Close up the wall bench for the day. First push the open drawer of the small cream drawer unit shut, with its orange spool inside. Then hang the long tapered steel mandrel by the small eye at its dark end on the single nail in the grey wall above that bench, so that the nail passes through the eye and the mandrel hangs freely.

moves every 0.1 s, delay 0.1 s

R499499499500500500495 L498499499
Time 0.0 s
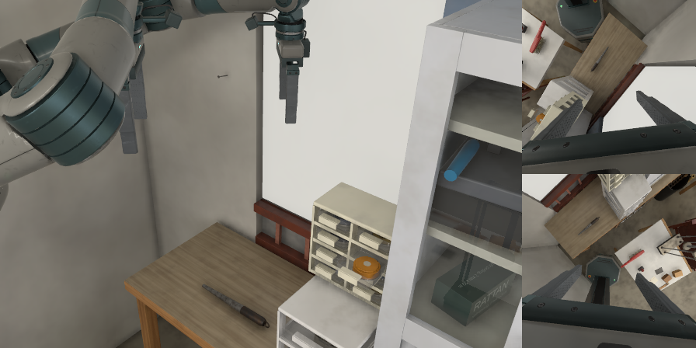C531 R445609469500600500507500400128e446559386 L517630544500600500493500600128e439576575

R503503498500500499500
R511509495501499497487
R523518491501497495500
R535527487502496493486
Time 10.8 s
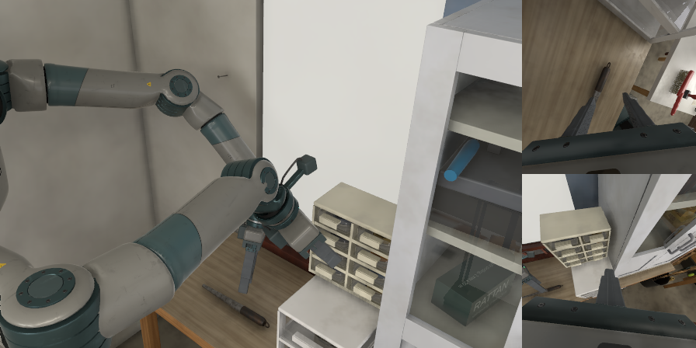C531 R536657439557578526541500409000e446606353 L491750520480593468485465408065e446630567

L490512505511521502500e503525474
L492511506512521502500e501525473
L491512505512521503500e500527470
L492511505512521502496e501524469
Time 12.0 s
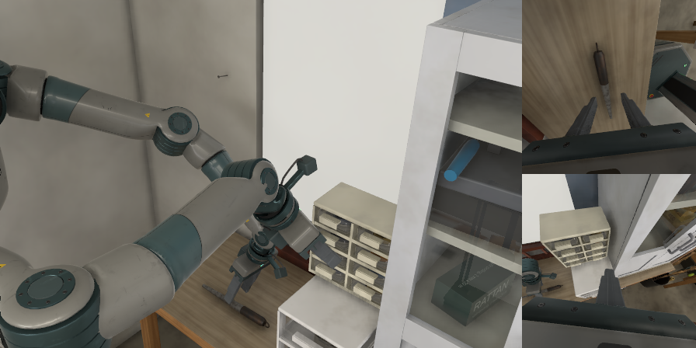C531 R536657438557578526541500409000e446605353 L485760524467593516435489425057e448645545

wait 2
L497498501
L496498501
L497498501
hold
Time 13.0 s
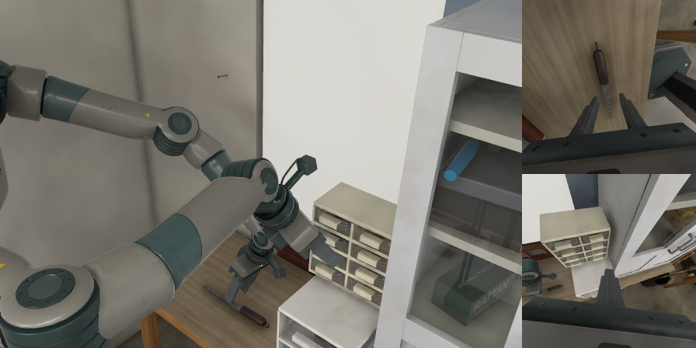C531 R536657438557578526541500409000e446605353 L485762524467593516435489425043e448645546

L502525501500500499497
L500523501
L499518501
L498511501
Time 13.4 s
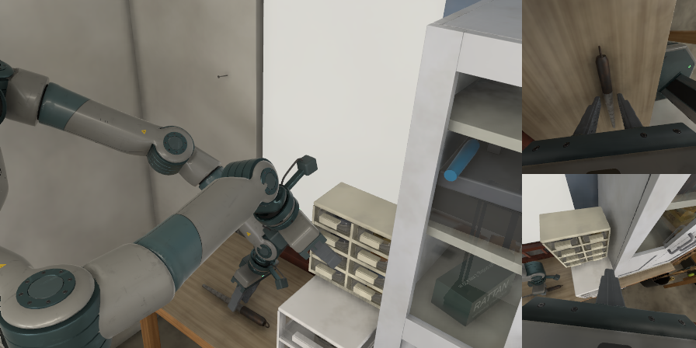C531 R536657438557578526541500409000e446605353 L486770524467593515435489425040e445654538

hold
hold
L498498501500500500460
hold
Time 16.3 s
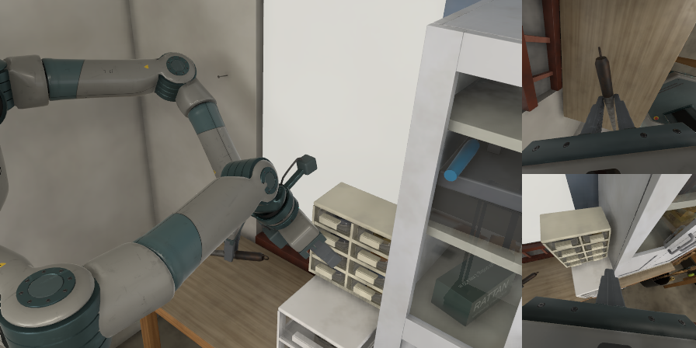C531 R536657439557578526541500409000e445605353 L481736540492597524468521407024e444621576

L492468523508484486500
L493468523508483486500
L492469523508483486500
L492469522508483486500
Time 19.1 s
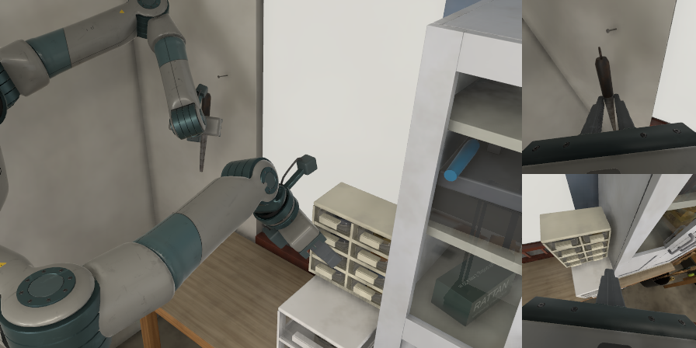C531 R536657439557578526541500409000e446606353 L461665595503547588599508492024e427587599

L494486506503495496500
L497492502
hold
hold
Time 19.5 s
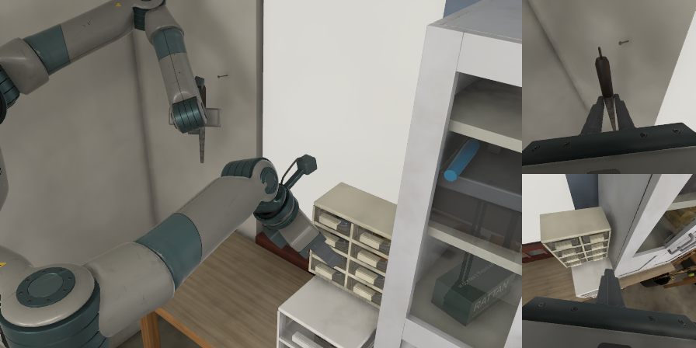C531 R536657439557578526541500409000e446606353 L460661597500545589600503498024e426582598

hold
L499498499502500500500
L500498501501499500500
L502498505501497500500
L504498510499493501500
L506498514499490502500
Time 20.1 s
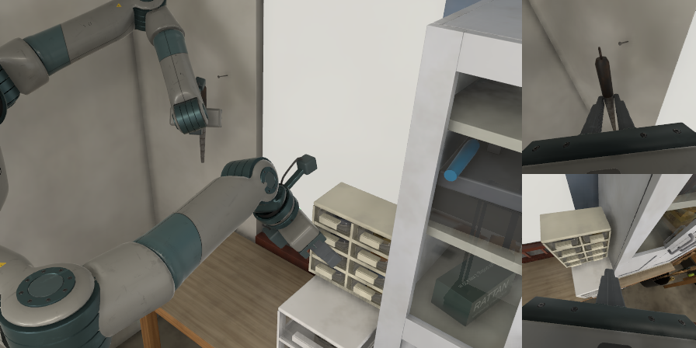C531 R536657439557578526541500409000e446606353 L460661599498544590600503501024e426582598

L508498517499488503500
L509498519499488503500
L508498517499489502500
L506497513499491501500
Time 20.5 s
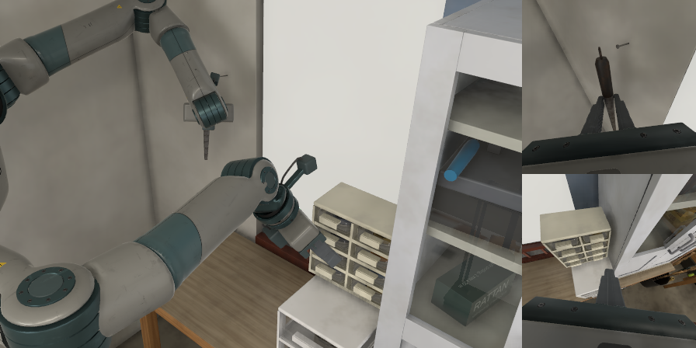C531 R536657439557578526541500409000e446606353 L464661605483546587599507515024e426584599

L503497508500494501500
hold
hold
L499497499
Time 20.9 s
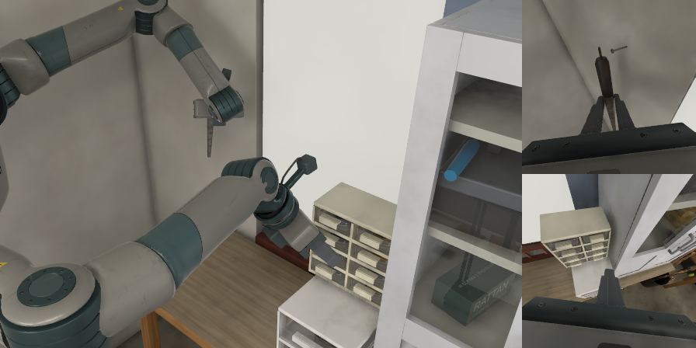C531 R536657439557578526541500409000e446606353 L465661608477547585597509522024e426585599

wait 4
L499497498
hold
hold
hold
L501499502500500500500
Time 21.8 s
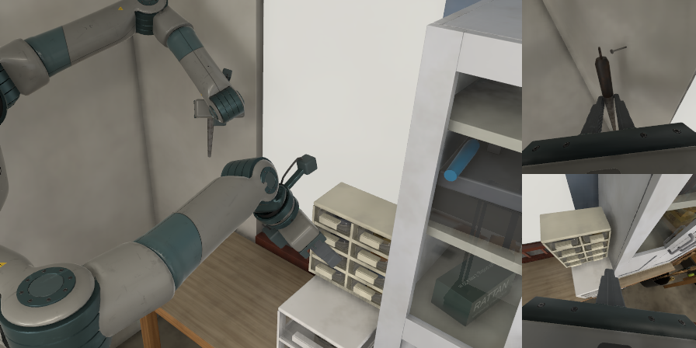C531 R536657439557578526541500409000e446606353 L465661608477546585597509522024e427585599

L503500506
L505500509499499500500
L506500509
L507500507
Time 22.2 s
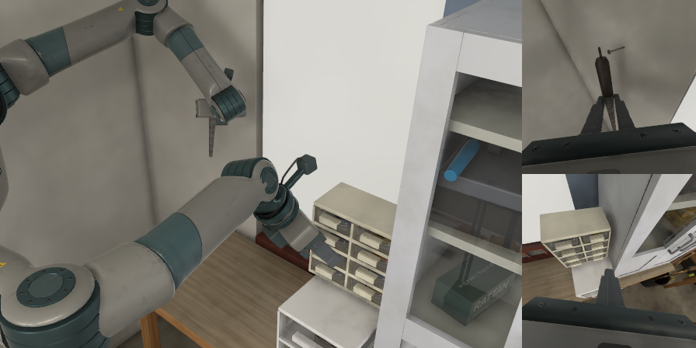C531 R536657439557578526541500409000e446606353 L466662609476547585597509522024e426585599

L507500505
L507499505
L506500505
L504501505
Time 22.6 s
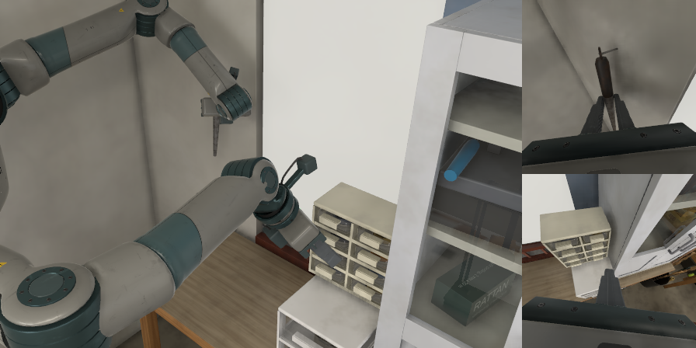C531 R536657439557578526541500409000e446606353 L469662612476548585597509523024e427586599

L503503504
hold
hold
hold
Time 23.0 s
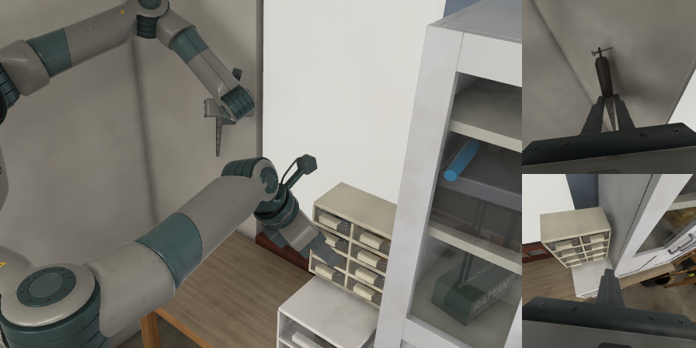C531 R536657439557578526541500409000e446606353 L471664614476548585597509522024e427587599

hold
L498499500500500500511
hold
hold
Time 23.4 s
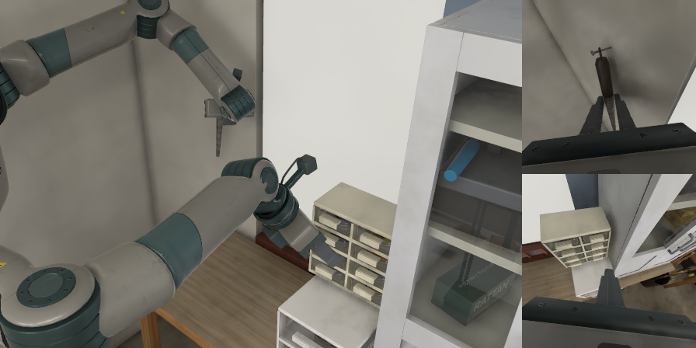C531 R536657439557578526541500409000e446606353 L471664614476547585597509522035e427587599

hold
L499499497
L501499493
L502498487500500500503
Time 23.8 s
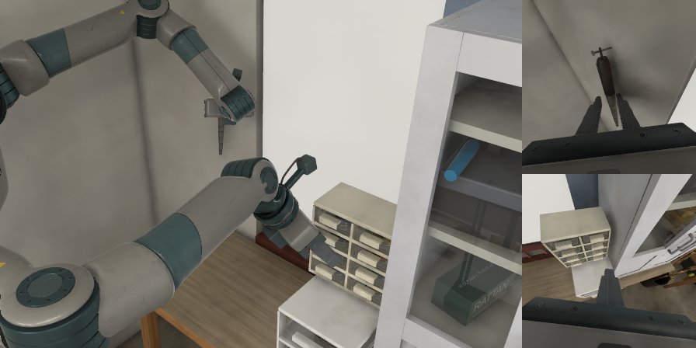C531 R536657439557578526541500409000e446606353 L471664614476548585597509522035e427587599

L503495480
L504491470500500500511e514495480
L506486460
L507482453500500500507
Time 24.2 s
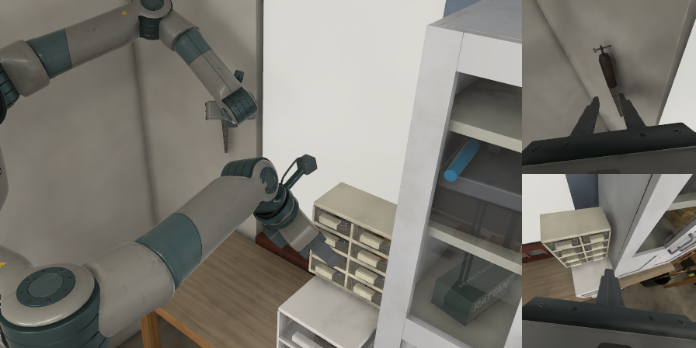C531 R536657439557578526541500409000e446606353 L473662606476548585597509522046e430587595

L507481451e520490465
L506483456500500500503e518488465
L504487467e514490471
L502492479e509494480
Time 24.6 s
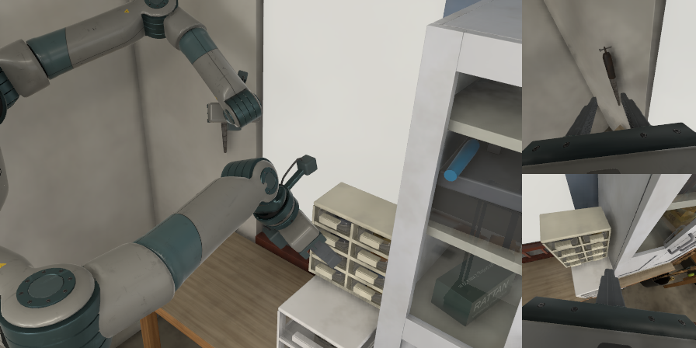C531 R536657438557578526541500409000e446606353 L476656589476547585597509522056e437581582

hold
hold
hold
hold
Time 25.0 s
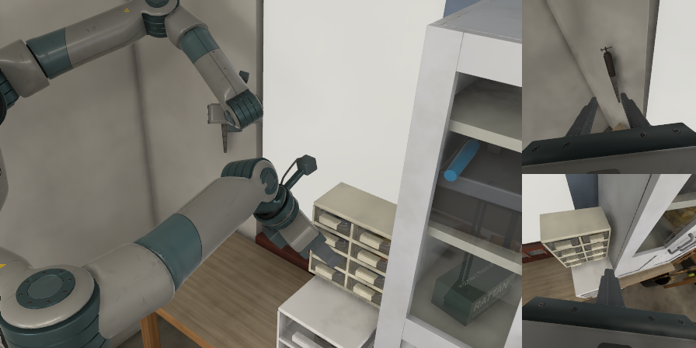C531 R536657439557578526541500409000e446606353 L476655586476547585597509522056e438581580

hold
hold
hold
hold
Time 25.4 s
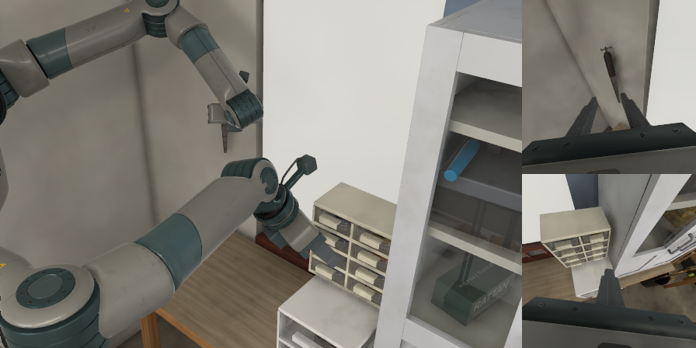C531 R536657439557578526541500409000e446606353 L476655586476547585597509522056e438581580

hold
hold
hold
hold
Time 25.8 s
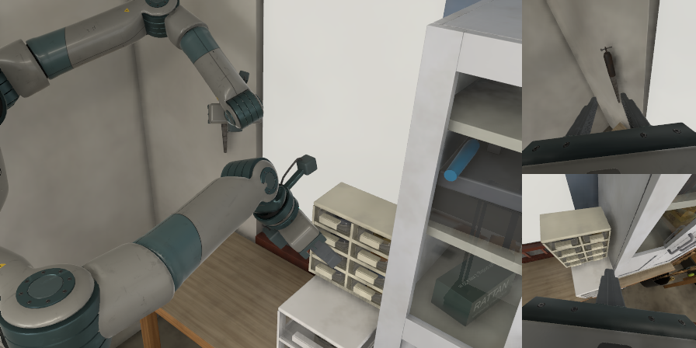C531 R536657439557578526541500409000e446606353 L476655586476547585597509522056e438581580

done
